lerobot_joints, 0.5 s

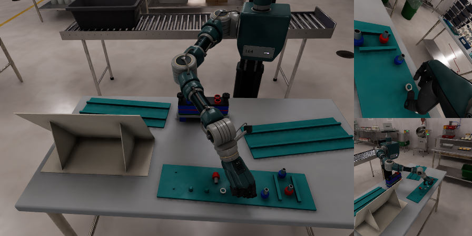R joints 79 17 -89 56 90 -46 -13, 701 26 33, 0 0 -100, 66 75 -1, 16, tips 17 25 107, 17 69 108, 6 44 74, -10 40 66, -21 39 60. Torso joints 701. Base. Camera 1182 -18 751, -71 -24 -66, -29 96 -4
{"j1.pos": 78.8, "j2.pos": 17.2, "j3.pos": -89.1, "j4.pos": 56.3, "j5.pos": 90.0, "j6.pos": -46.0, "j7.pos": -13.0, "grip.pos": 16, "thumb_x.pos": 17.3, "thumb_y.pos": 25.4, "thumb_z.pos": 106.5, "index_x.pos": 17.0, "index_y.pos": 68.6, "index_z.pos": 107.7, "middle_x.pos": 6.4, "middle_y.pos": 43.5, "middle_z.pos": 74.4, "ring_x.pos": -9.6, "ring_y.pos": 40.1, "ring_z.pos": 65.9, "little_x.pos": -21.0, "little_y.pos": 39.0, "little_z.pos": 59.7, "t1.pos": 701.4, "forward.pos": 0.0, "left.pos": 0.0, "turn_left.pos": 0.0}

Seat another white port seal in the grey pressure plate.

{"j1.pos": 76.8, "j2.pos": 16.2, "j3.pos": -88.7, "j4.pos": 54.1, "j5.pos": 89.7, "j6.pos": -44.6, "j7.pos": -14.6, "grip.pos": 13, "thumb_x.pos": 17.3, "thumb_y.pos": 28.4, "thumb_z.pos": 106.5, "index_x.pos": 17.0, "index_y.pos": 65.6, "index_z.pos": 107.7, "middle_x.pos": 6.4, "middle_y.pos": 43.6, "middle_z.pos": 74.5, "ring_x.pos": -9.7, "ring_y.pos": 40.2, "ring_z.pos": 65.9, "little_x.pos": -20.8, "little_y.pos": 38.9, "little_z.pos": 59.8, "t1.pos": 701.3, "forward.pos": 0.0, "left.pos": 0.0, "turn_left.pos": 0.0}
